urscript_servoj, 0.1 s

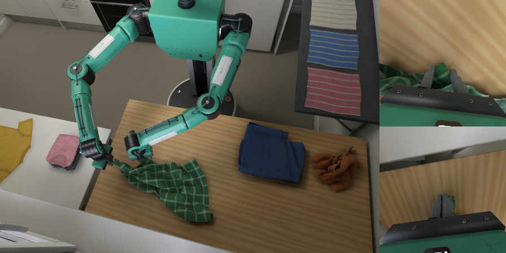R joints 85 31 -93 62 88 -83 -59, 753 -261 858, 1 0 -100, -100 -1 -1, 2. L joints 79 -7 -91 50 80 -83 83, 682 -110 808, 1 1 -100, -44 90 1, 38. Torso joints 588. Base. Camera 981 314 1984, -40 -19 -90, -24 97 -9
servoj([1.4794, 0.5336, -1.6152, 1.0843, 1.5343, -1.4424, -1.0272]) # right
rq_move(249) # right
servoj([1.3735, -0.1141, -1.5927, 0.8644, 1.4010, -1.4463, 1.4451]) # left
rq_move(166) # left
set_torso([0.588])
set_base([0.000, 0.000, 0.0000])

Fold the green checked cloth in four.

rq_move(255) # right
servoj([1.3541, -0.1189, -1.5964, 0.8521, 1.3877, -1.4309, 1.4447]) # left
set_base([0.000, 0.000, -0.0003])
